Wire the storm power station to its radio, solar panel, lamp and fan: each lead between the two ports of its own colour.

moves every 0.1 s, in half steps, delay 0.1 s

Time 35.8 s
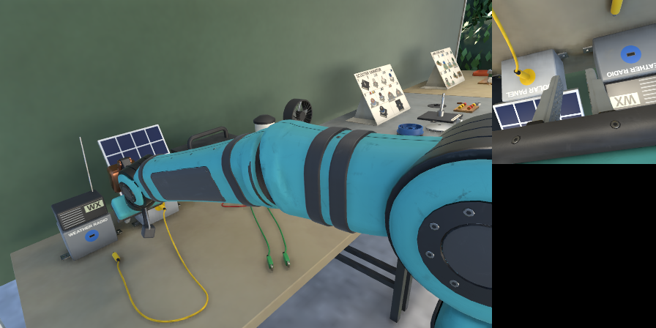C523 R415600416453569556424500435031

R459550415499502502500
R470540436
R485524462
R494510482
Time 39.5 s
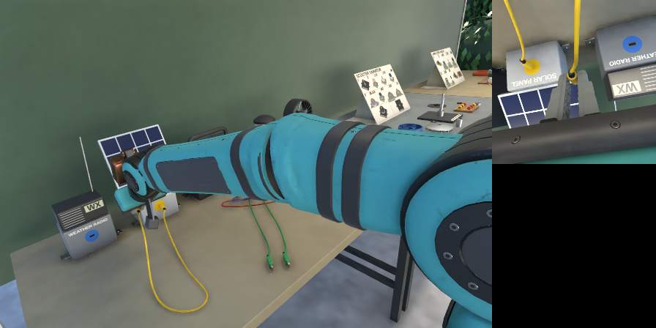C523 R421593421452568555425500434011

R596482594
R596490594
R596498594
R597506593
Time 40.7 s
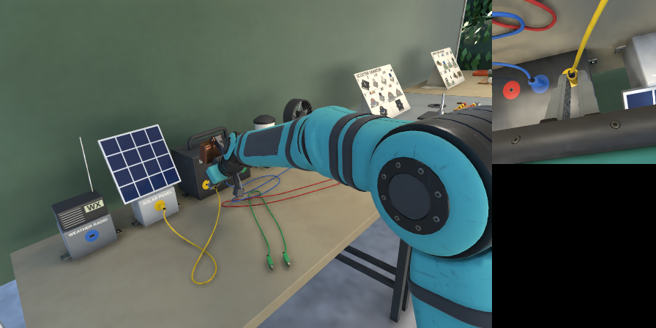C523 R464607467451569554425500433011

R486510522
hold
hold
hold
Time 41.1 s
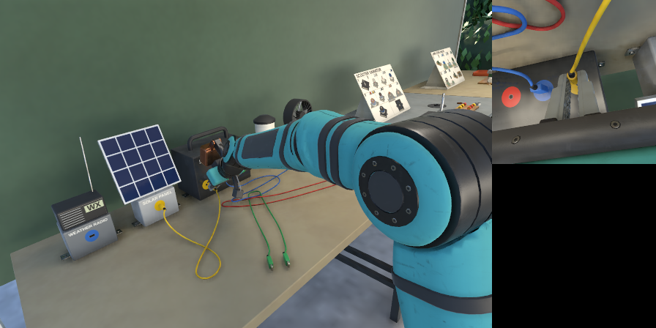C523 R463610471452569554425500434011

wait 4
R500496497
hold
hold
R499496499
R496496502
R492498503
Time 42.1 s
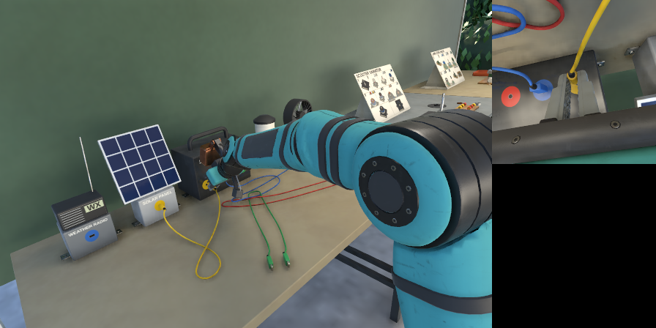C523 R462609471452569554425500434011

R490498505
R491498508
R492496509
R492496509503500500500
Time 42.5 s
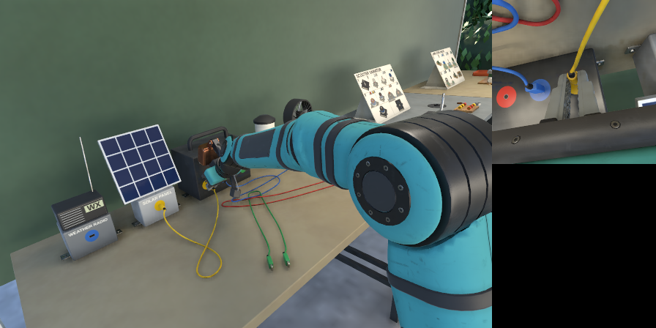C523 R460610473452569554425500434011

R492496506
R489496509
R488496511
R488498511503498503500
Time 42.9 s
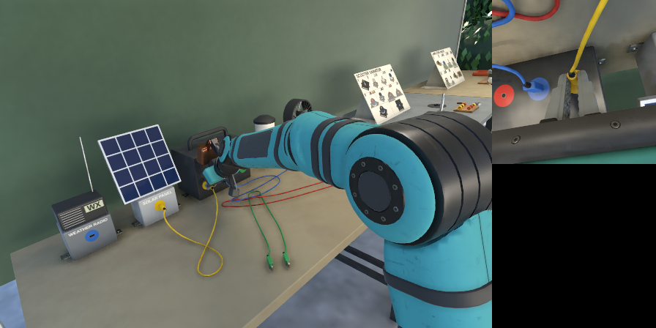C523 R460610474452569555425501434011

R487498512
R489498509
hold
hold
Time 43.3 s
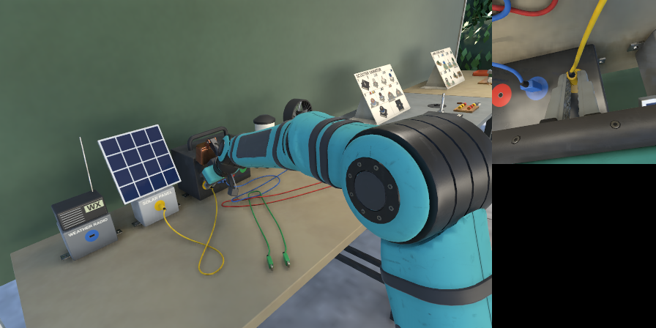C523 R459610475452569554426501433011

R497496500501500501500
R503496494
R504496493
R504494493499500501500
hold
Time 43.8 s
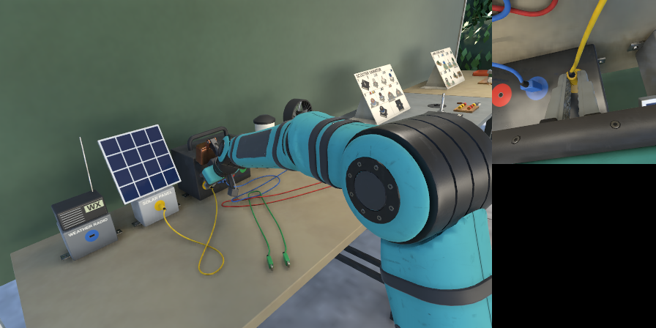C523 R459610475452568555425501433011

hold
hold
R503496494500500500515
R501494496
hold
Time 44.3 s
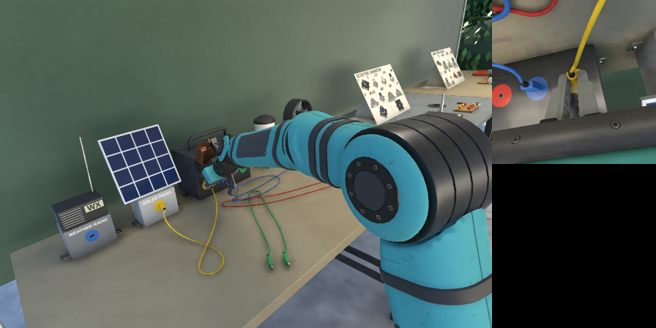C523 R459610475452569554425500433017

R499496499
hold
hold
hold
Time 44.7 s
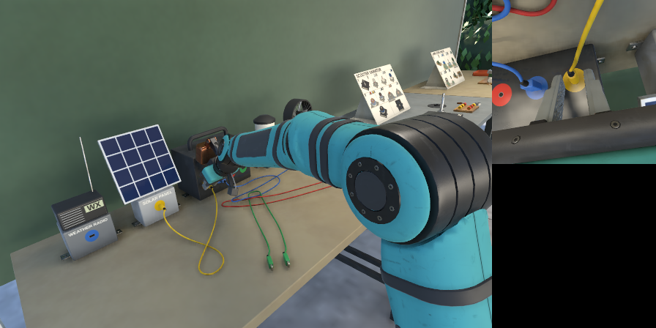C523 R459609475452569554425500433026

R507478493
R518456492501502501500
R543432506501512501500
R567422530501524501500
R588428557502534501500
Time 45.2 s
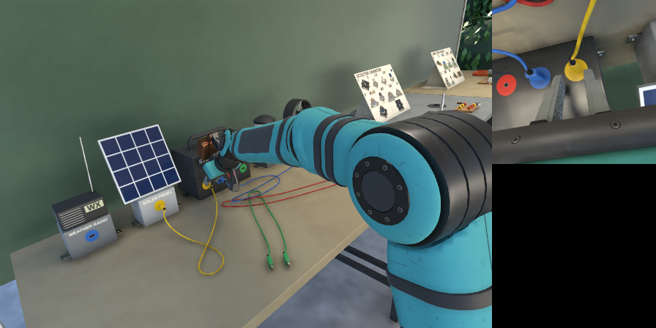C523 R462604474453568555424500435026

R599442575504540501500
R607456585504544501500
R609468586506546501500
R612476588506546501500
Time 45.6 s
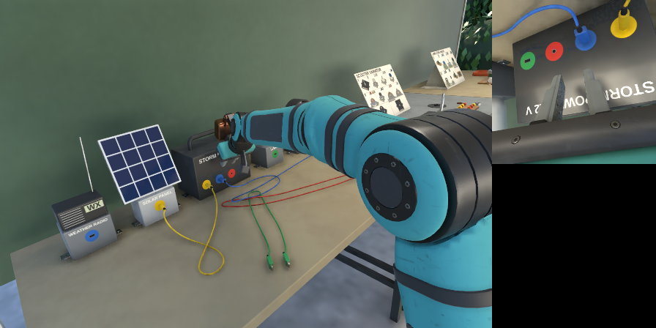C523 R478593486465567565412500453026

R613482587506546501500
R615488588504544499500
R614490589504544499500
R616492589504544499500
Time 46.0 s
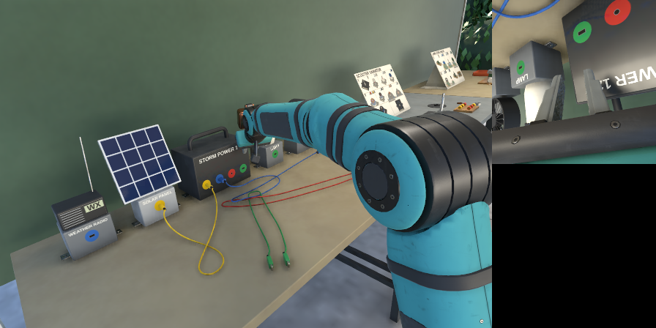C523 R497590502484566574402500479026

R614494588506546499500
R615498586506546499500
R615500586506546500500
R615506584506546500500
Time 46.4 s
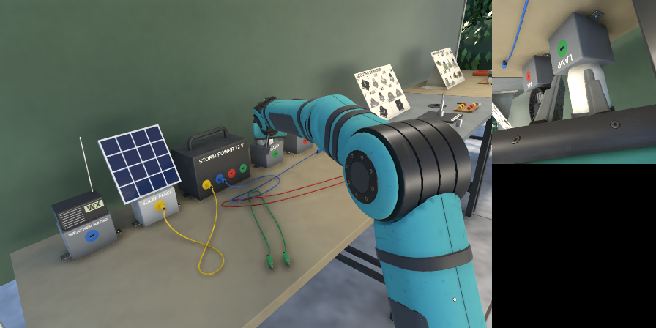C523 R517590518504564577400500505026

R615512583506546497500
R611520583506546497500
R612528580505546497500
R609538579505546496500
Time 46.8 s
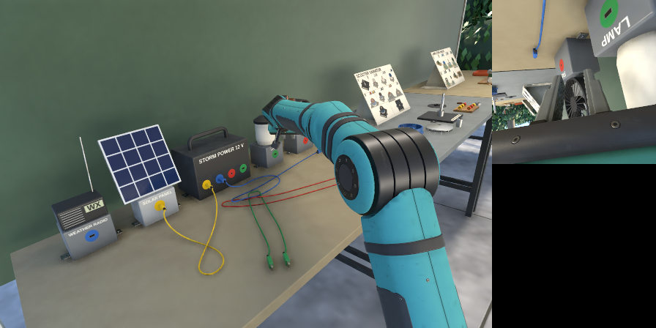C523 R537592533525562574405500532026

R607546575505548496500
R600556571504546496500
R589562564503542498500
R573556549503534498500
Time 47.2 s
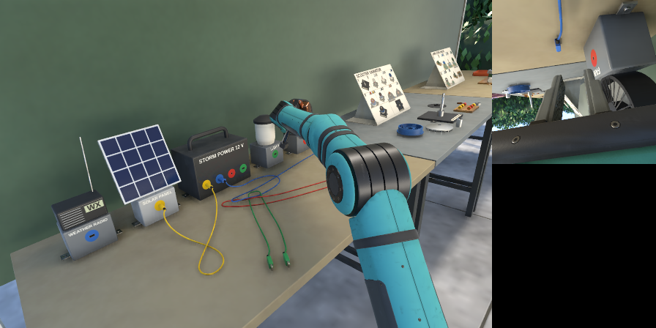C523 R556600547545560566418500557026

R556546535503526498500
R531526518503516497500
hold
hold
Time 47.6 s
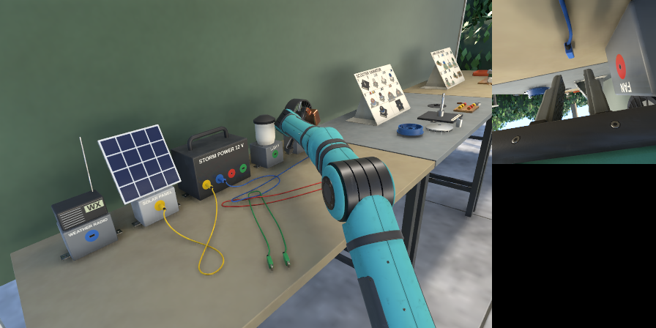C523 R567609554557559558429500570026

hold
hold
hold
hold
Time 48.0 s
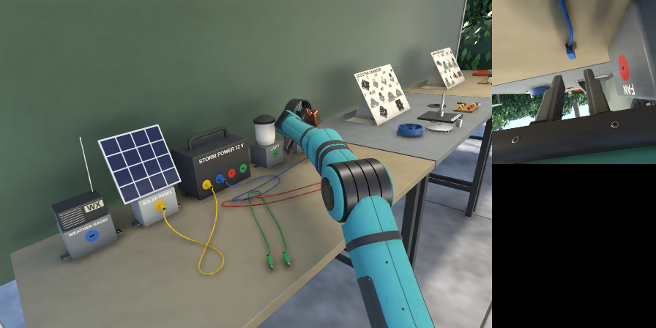C523 R567609554557558558429500571026

R506510503
R513524510499500499500
R518538516
R518542516
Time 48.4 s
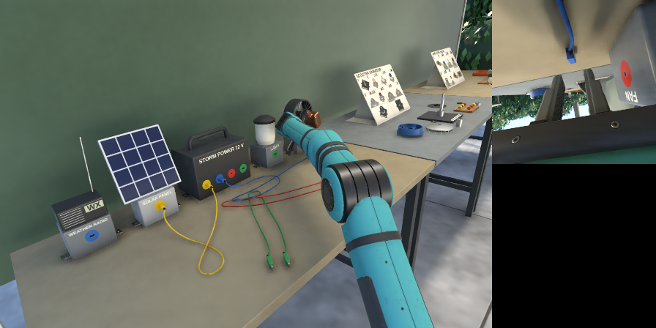C523 R568612556558558557429500571026

R516538513500498500500
R513530507
R507518504
hold
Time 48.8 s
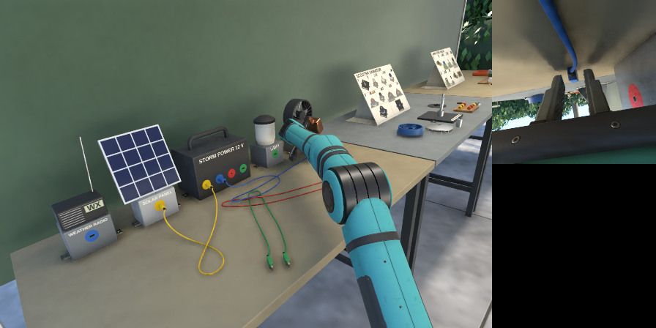C523 R571620558557558557429501570026

hold
R500496497500500500474
hold
hold
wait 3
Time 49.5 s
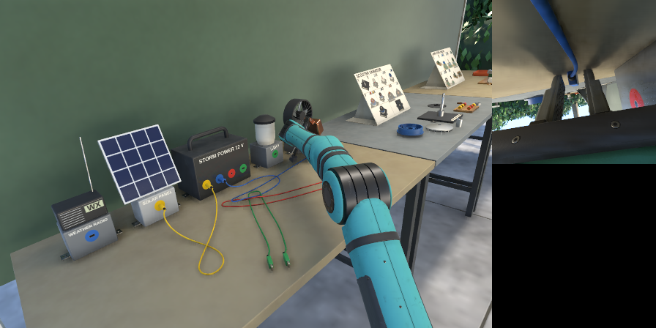C523 R571620558557558557429501570015

hold
hold
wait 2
R504474490
R504450479
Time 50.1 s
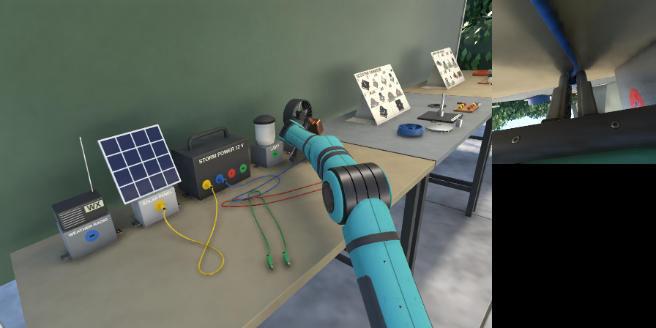C523 R571620558557558557429501570009

R495420463496494496500
R476402450489486491500
R458390443485480487500
R447390437484478485500
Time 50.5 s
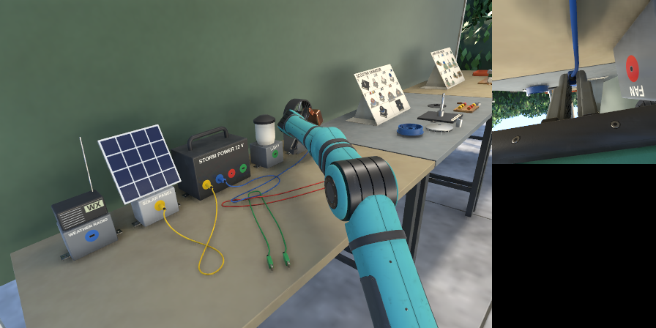C523 R569607552556559558425506566009

R437400430483476483500
R427412422482474481500
R418428414483474480500
R415444408484474480500
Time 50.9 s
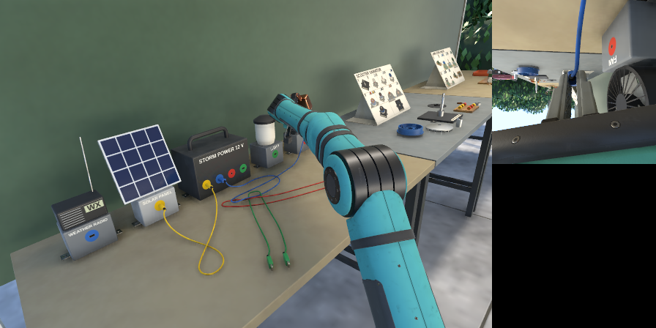C523 R557590540554559560418521553009

R409460403483474480500
R410470402484474479500
R409480401485476480500
R407486399488476479500
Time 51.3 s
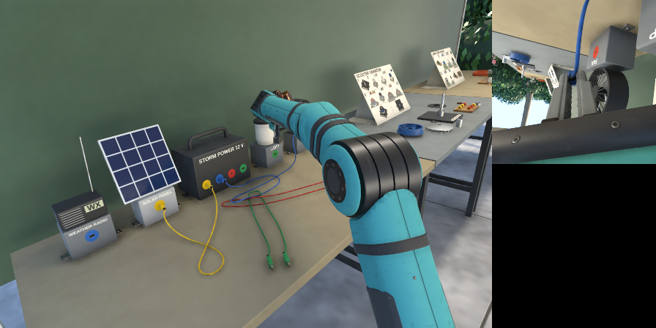C523 R541584524552558563415536537009

R406492398489476479500
R405494399488476479500
R406496400489476480500
R405496400490476480500
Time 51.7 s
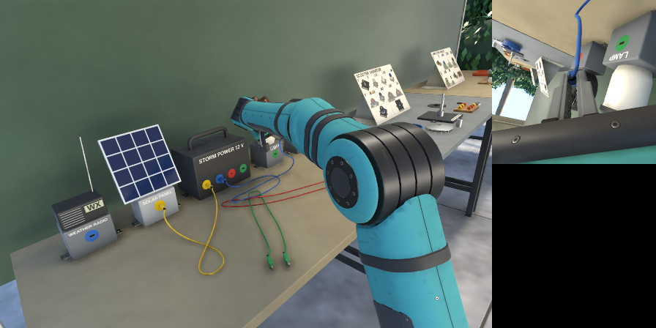C523 R525583507550555567416550522009

R407494401491476480500
R405494400492476479500
R406496401493476479500
R407496399496476478500
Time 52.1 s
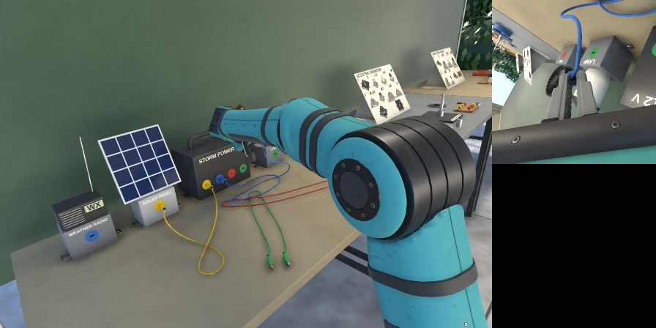C523 R508582489547552571421561507009

R407496400495476478500
R405496400495474478500
R406494402496474478500
R404494402498474476500
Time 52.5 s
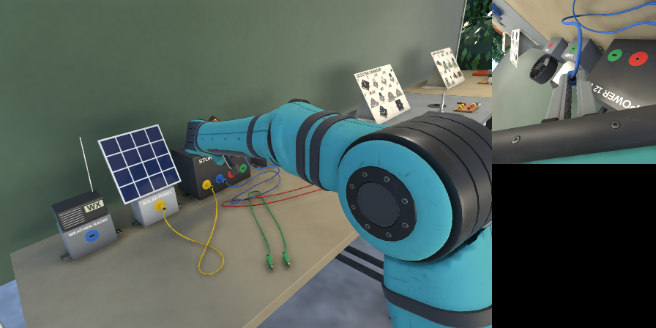C523 R491582472543548577430572494009

R405494400499476478500
R405496401500476478500
R404496402501476478500
R404496401500474477500
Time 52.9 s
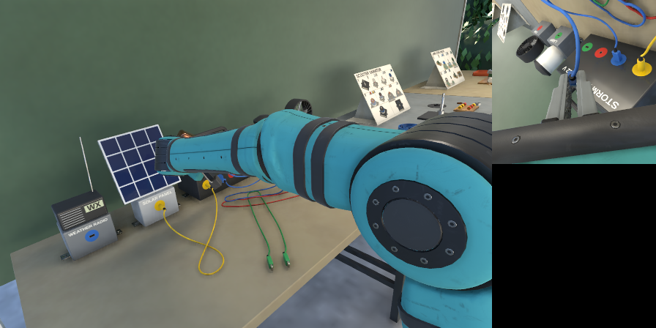C523 R474582455537543582443581484009

R405494401501474477500
R405494400502474477500
R404496402504474477500
R402498402503474477500
